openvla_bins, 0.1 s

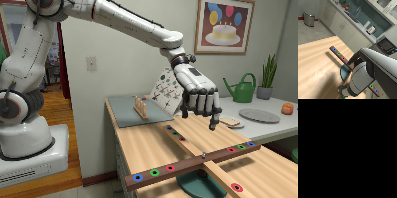R 172 70 548, -1 96 27, 57 23 -79, 62, tips 21 10 177, 22 126 178, 8 61 106, -14 57 94, -31 55 84. Base. Camera 367, 1 -96 -28

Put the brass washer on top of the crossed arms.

123 122 146 129 118 125 90 128 130 127 127 124 128 128 128 128 128 128 128 128 128 128 128 128 128
